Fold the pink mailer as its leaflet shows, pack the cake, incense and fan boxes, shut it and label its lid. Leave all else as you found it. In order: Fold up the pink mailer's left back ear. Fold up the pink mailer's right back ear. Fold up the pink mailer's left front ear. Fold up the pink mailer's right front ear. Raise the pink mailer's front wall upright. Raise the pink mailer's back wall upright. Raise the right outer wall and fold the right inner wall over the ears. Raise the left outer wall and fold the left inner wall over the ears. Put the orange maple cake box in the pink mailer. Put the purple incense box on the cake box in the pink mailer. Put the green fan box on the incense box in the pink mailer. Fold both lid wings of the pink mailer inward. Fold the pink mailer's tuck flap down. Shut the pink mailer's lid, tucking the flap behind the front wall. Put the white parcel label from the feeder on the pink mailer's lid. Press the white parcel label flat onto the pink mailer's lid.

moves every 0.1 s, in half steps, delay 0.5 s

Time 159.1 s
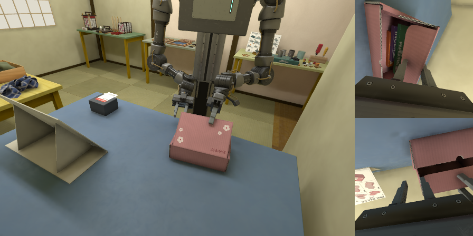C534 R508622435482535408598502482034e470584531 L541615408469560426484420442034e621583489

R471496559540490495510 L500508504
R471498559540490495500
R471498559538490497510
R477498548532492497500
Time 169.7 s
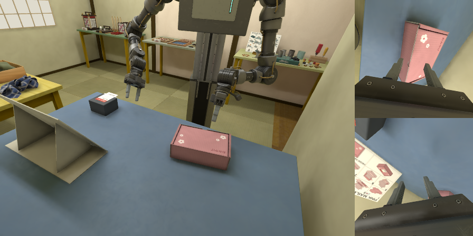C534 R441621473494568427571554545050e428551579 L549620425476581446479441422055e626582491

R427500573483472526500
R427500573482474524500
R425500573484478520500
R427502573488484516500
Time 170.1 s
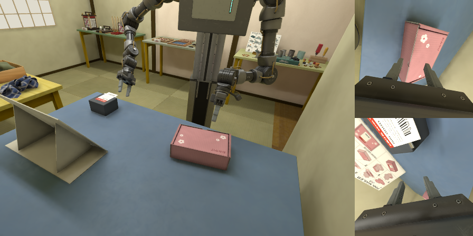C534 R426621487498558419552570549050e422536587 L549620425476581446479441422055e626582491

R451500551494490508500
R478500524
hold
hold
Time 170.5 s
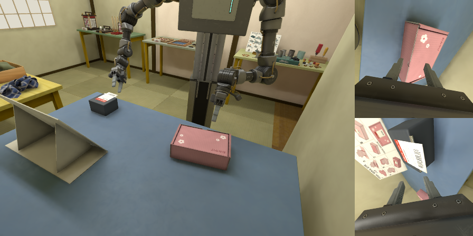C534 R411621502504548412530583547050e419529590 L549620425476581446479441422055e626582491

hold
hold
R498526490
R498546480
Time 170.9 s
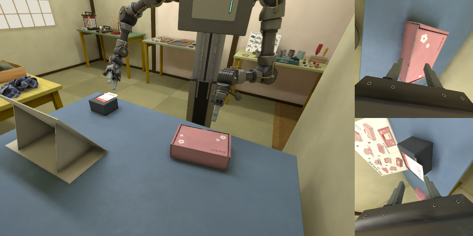C534 R403621511508544411523586545050e419529590 L549620425476581446479441422055e626582491

R497540470
R499518468500500502500
R499502466
R501500470
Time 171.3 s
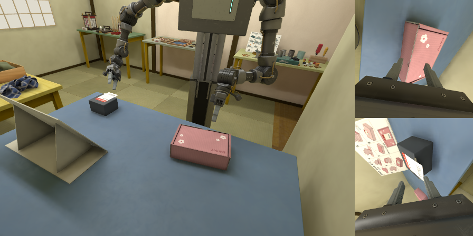C534 R403621511507545411523586545050e419529590 L549620425476581446479441422055e626582491

R502500480
hold
hold
R500498500500500500460
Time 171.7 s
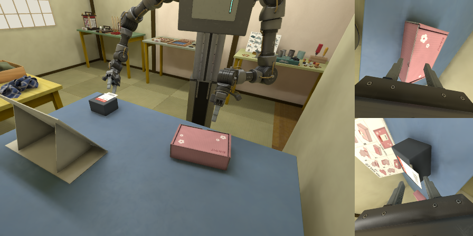C534 R402628505507544411522587545050e421536586 L549620425476581446479441422055e626582491

R500498500500500500460
R500498500500500500460
R502500500500500500463
hold
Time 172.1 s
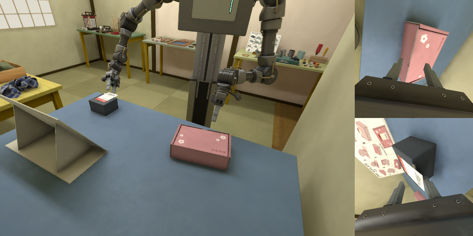C534 R403628501507544411522587545050e420537584 L549620425476581446479441422055e626582491

hold
hold
hold
R498498498
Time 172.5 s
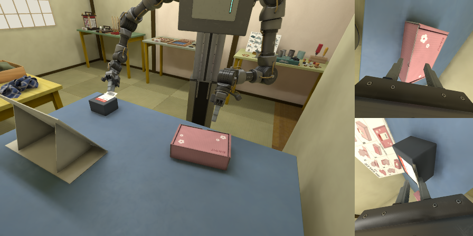C534 R403627501507544411522587545015e420537584 L549620425476581446479441422055e626582491

R500492498496500502500
R500484500492500504500
R502480500490500504500
R502478500488500504500
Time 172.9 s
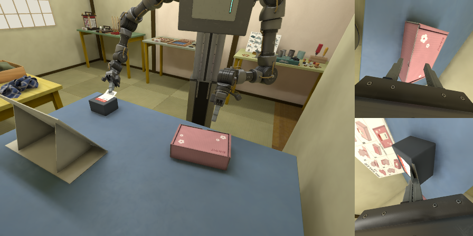C534 R403627502507544411522587545000e420537584 L549620425476581446479441422055e626582491

R502478498488500504500
R502476496488500506500
R502464490480500510500
R502450484470500515500
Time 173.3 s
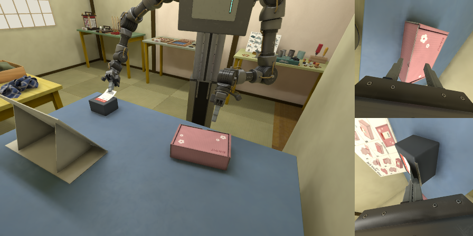C534 R403626501507542409521588542000e420537585 L549620425476581446479441422055e626582491

R502440482466500517500
R502438482464500519500
R502438482464500519500
R504444484466500517500
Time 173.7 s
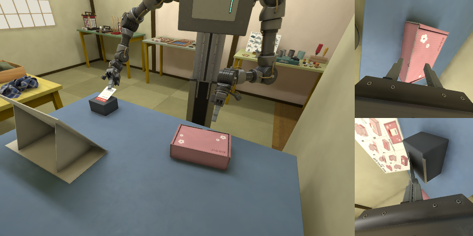C534 R403621501505534406517592535000e422537587 L549620425476581446479441422055e626582491

R502464490478500510500
R502484496
hold
hold
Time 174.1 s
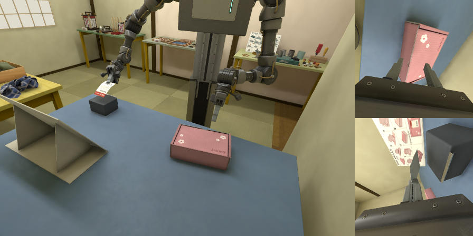C534 R403609497502513401506599513000e427540589 L549620425476581446479441422055e626582491

hold
R533504473500498500500 L510498492500500500493
R567508449 L522496484500500500487
R587508432500496500500 L530496477
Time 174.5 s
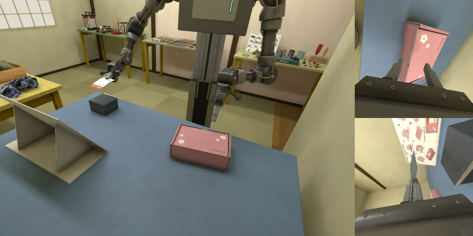C534 R404603495502500400500600500000e430544589 L549620425476581446479441422055e626582491

R589508434500496500500 L530498475500500500493
R589508432500494500500 L528496475
R587510434 L526496476500500500494
R587510434500496500500 L526496478
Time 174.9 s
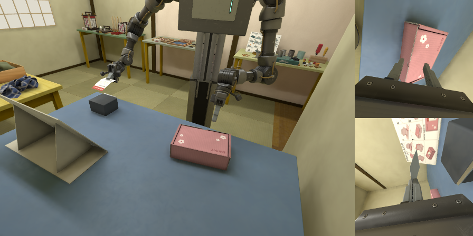C534 R407604493503500400500600500000e430544589 L550620424476581446479441422044e627582491

R587510436500496500500 L524496478502502498493
R589510434500494500500 L521494474502504496500
R587510434502494500500 L517496472504506494494
R587510434 L513496470504508492500
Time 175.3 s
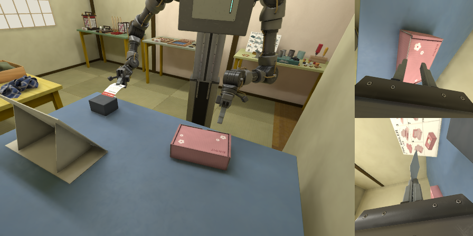C534 R425605479505500400500600500000e431549585 L555619419476581446479441422029e629582494

R587510434500496500500 L505494470504508492494
R587510436500496500500 L499494468504506492500
R587510436500494500500 L493494468504506494496
R589508436 L487494468504506494500
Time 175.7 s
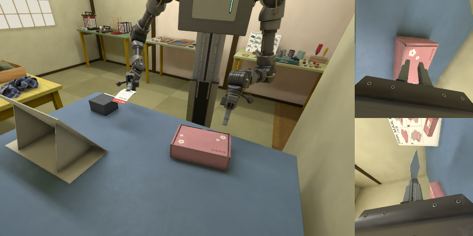C534 R442607466508500400500600500000e435556579 L560618415477582447476443422016e628583497

R589510438502496500500 L483494472504506494495
R591510440502496500500 L480494474504506492500
R593510442500494500500 L480494476504506492500
R595510446500494500500 L478494476504506492500
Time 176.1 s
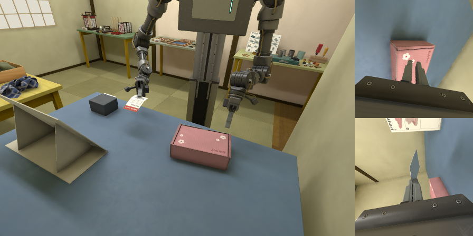C534 R459609453511500401500600500000e441565571 L561618409479585451469447421003e622583496

R595510450 L478494476504506494500
R597508452500496500500 L476496478504506494500
R599508454500496500500 L476496478504506494500
R599510454500494500500 L476494478504506492500
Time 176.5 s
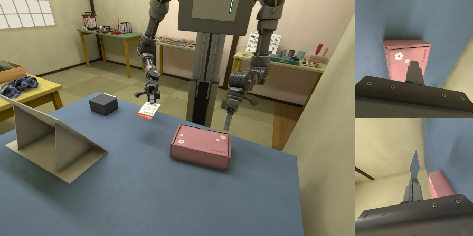C534 R477611441513500401500600500000e450574562 L557616403481587454464450421000e616583490

R599510454 L474494479504508494500
R597510454502496500500 L474494479504508494500
R599510454502496500500 L476496478504506494500
R597510456502496500500 L476494478504506492500
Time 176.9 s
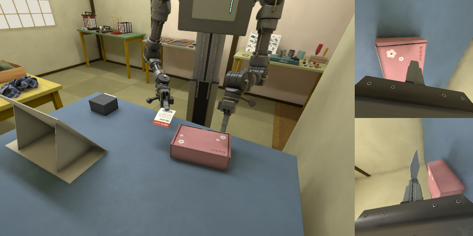C534 R496613431517500401500600500000e461580552 L553616399483589457458454422000e610582483

R591508458500496500500 L478494480504506494500
R561506473 L486496486502504496500
L494500496
hold
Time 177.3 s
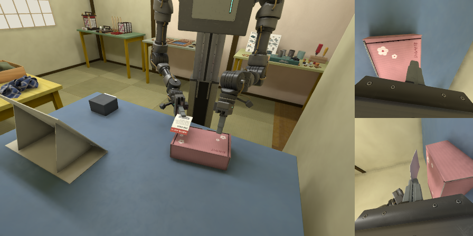C534 R516615421519500402500600500000e475584541 L548615394485591460452458423000e605579476

R498498502
hold
hold
hold
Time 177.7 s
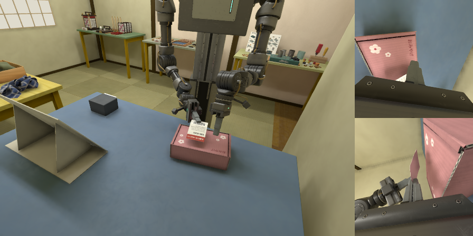C534 R531617414521500402500600500000e487585531 L544614391487592463448462424000e600577470

R498500498 L502502498
hold
L500500500
hold
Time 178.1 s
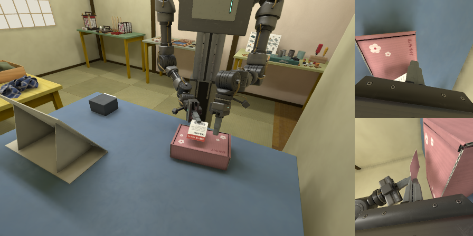C534 R531616414521500402500600500000e487585531 L544614391487592462448462424000e600576470

hold
R506518498500498500500 L482502504
R508534498 L462504511
R506540498 L450508515
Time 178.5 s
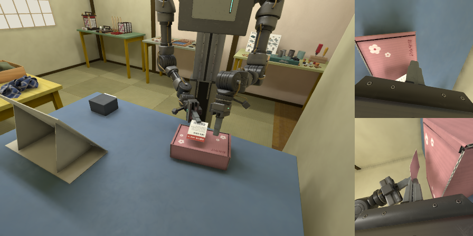C534 R530616414521500402500600500000e487585530 L544614391487592462448462424000e600576470

R502532500 L450508513
R502524500 L452510513
R500518500 L454512513
R500514500 L464524511
R500512502 L472534507
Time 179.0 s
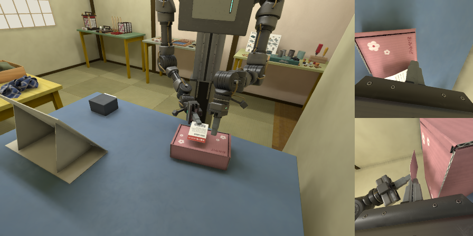C534 R531620414522500403500600500000e488584529 L541614392487592462448462424000e599576469

L484544504
L494546502
L502536500
L502524502
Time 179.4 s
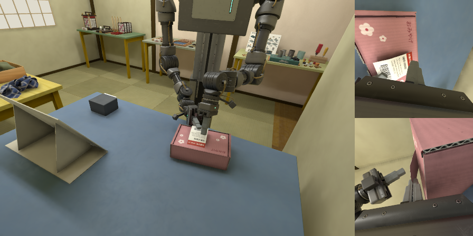C534 R532625414522500403500600500000e491584526 L531617394488592462448462424000e596574466

L500514502
R500502500 L500510500
L500508500
R500500500 L500506500
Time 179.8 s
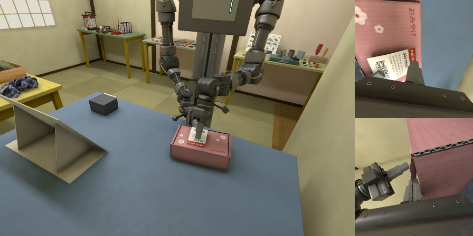C534 R532626414522500403500600500000e491584525 L527624395488592462448462423000e594573466

L500506500
L500506500
hold
R500500500500500500514 L500504500
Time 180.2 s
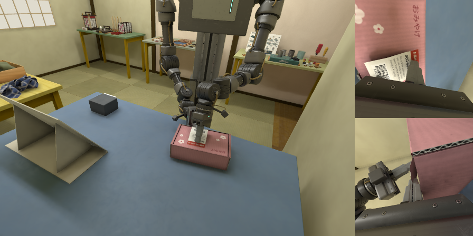C534 R532627414522500403500600500000e491584525 L528628395487592462448462424000e594574466

hold
hold
hold
hold
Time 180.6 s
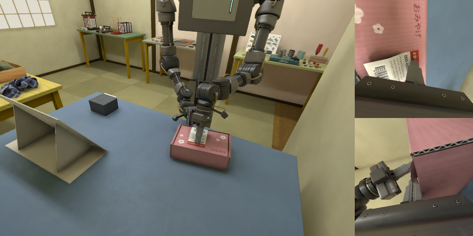C534 R532627414522500403500600500000e491584525 L528629395487592462448462424000e594574466

hold
hold
R500504502
R500498502
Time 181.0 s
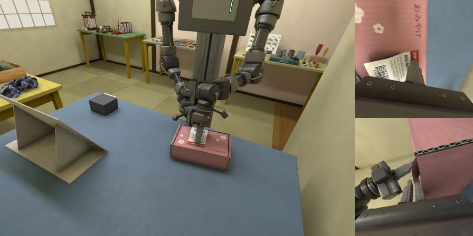C534 R532625414522499402500600499012e491584525 L528629395487592462448461424000e594573466

R498498504
R496498510
R493500526
R489500540
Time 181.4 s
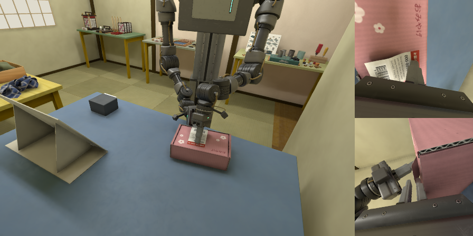C534 R532625414522500402500600500012e491584525 L528629395487592462448461424000e594573466

R489500550
R489498550500500500508
R489488550 L500502500
R489476546500500500517 L500498500
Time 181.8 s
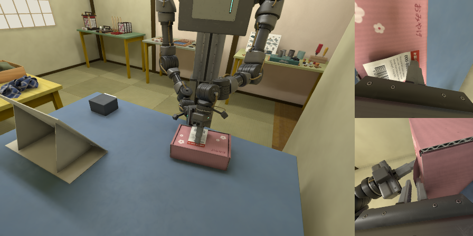C534 R532625415522500403500600500014e490584527 L528629395487592463448462424000e594574466

R489468544 L500490502
R489466544498500500509 L502484508
R489466546 L511482536
R491468542 L517488562
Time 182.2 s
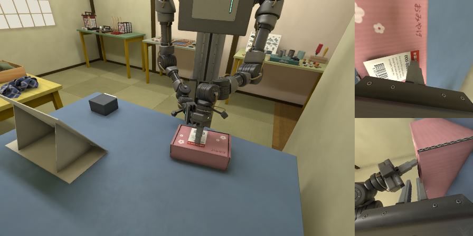C534 R530625424522500403500600500014e487585535 L528629395487592462448461424000e594574466

R497478528 L515500554
L506512524e508508518
R500500500 L500518502
L498518496
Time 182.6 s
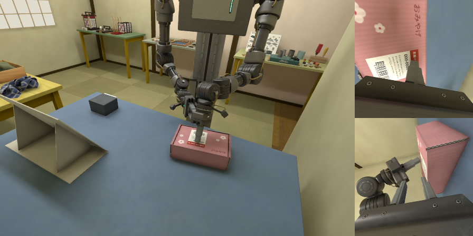C534 R527619433522501403500600501040e482584546 L528628396487592462448462424000e594574466

L500512498
L500508500
hold
hold
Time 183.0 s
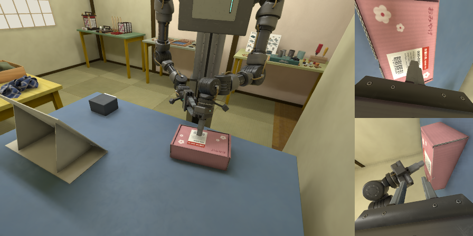C534 R526615439522500403500600500040e479583552 L530627405487592462448461424000e600577471

L500502500
L500498500
L500488502
L502478510
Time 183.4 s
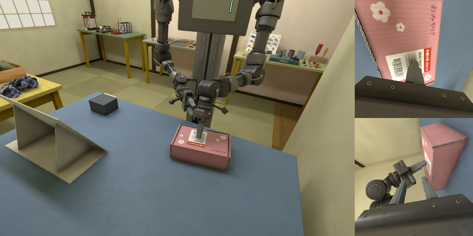C534 R526615438522500403500600500040e479582552 L530630404487592462448461424000e599577472

L511476536
L517484562
L515502552
L506516524
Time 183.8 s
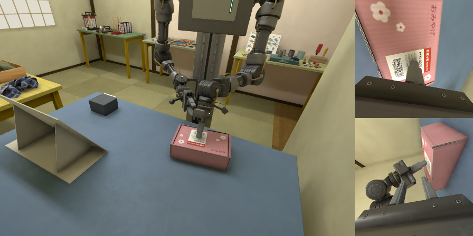C534 R526615438522500403500600500040e479583552 L530629404487592462448462424000e599577472

L500522502
L498520498
L498514498
L500510502
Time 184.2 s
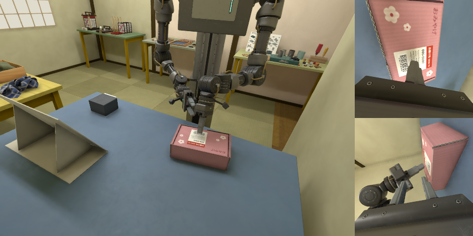C534 R526615438522500403500600500040e479583552 L532626411487592462448462424000e604578474

L500506502
hold
hold
L500500500
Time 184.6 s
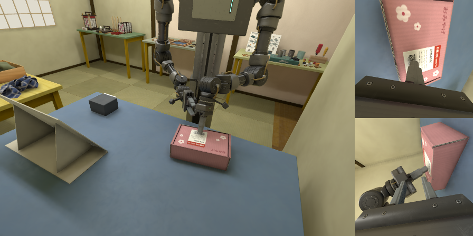C534 R526615438522500403500600500040e479583552 L532629413487592462448462424000e605579475

L500498500
L500496500
L500496500
L500494500
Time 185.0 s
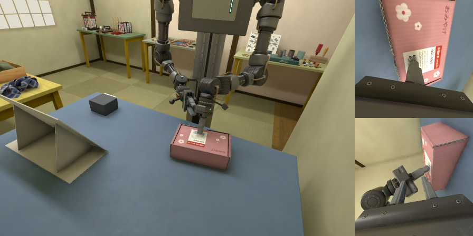C534 R526615439522500403500600500040e479582552 L532630414487592462448461424000e605579475

L500494500
L500490500
L502476500
L506462500500500500513
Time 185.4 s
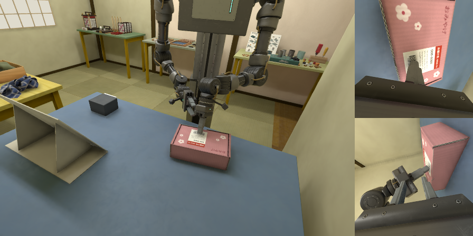C534 R526615438522500403500600500040e479583552 L532630414487592463448462424000e605579475

L538454503
L572452507500500500523
L598450510
L600450510500500500514
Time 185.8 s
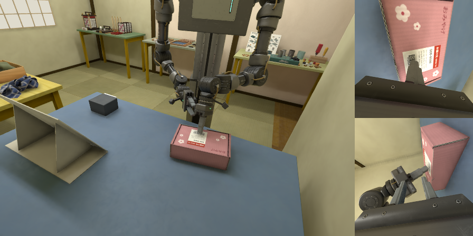C534 R526615438522500403500600500040e479583552 L532628414487592462448462424000e605579475

L600450508
L592454508
L560470505
L526488503
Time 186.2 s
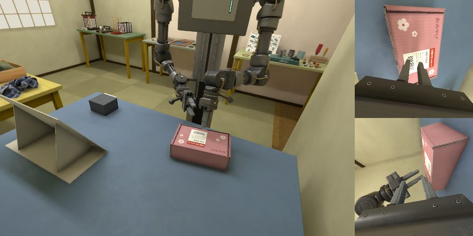C534 R526615438522500403500600500040e479583552 L539620414487592463448462424026e610580478

hold
hold
L500500498
hold
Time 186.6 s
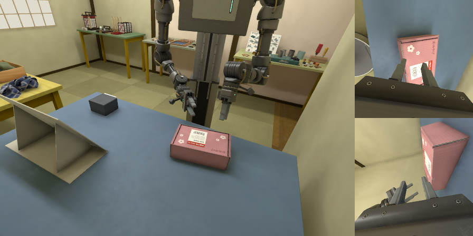C534 R526615438522500403500600500040e479583552 L558610416487592463448461424040e616583491

hold
R500500502 L498498500
R500500502 L498498500
hold
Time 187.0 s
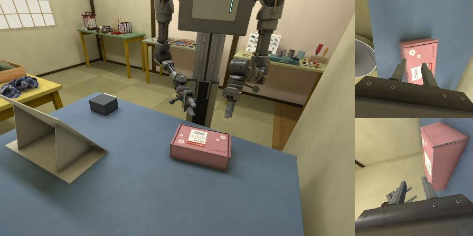C534 R526615438522500403500600500040e479583552 L562609416487592463448462424040e616583493

hold
hold
hold
hold
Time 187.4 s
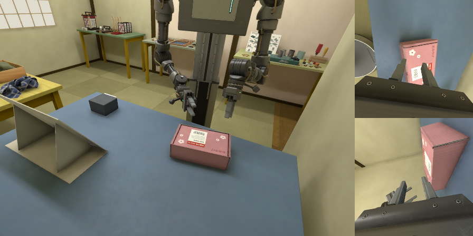C534 R526615438522500403500600500040e479582552 L562608416487592463448462424040e616583493

hold
hold
hold
hold
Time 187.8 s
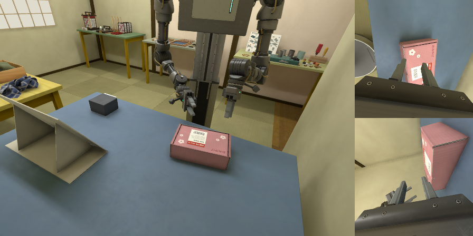C534 R526615439522500403500600500040e479582552 L561608416487592463448462424040e616583492

hold
hold
hold
hold
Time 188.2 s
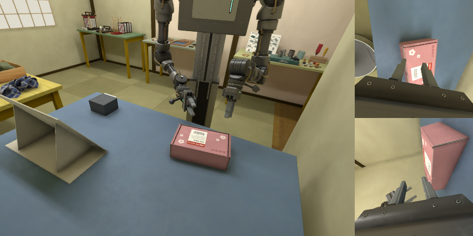C534 R526615439522500403500600500040e479582552 L561608416487592463448462424040e616583492

done
